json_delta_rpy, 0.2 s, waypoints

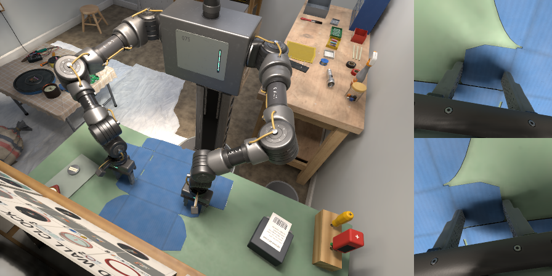R 573 -147 16, 14 6 -99, 4 -100 -6, 60. L 561 172 15, 14 -5 -99, 4 -100 5, 61. Base. Camera 879 313 922, -58 -20 -79, -39 92 5

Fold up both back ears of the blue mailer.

{"right": {"position": {"x": -8.7, "y": 3.7, "z": -0.2}, "rotation": {"roll": 0.7, "pitch": 0.3, "yaw": -1.9}, "grip": 0.54}, "left": {"position": {"x": 5.7, "y": -4.5, "z": -0.2}, "rotation": {"roll": -0.9, "pitch": -0.1, "yaw": -2.9}, "grip": 0.55}}
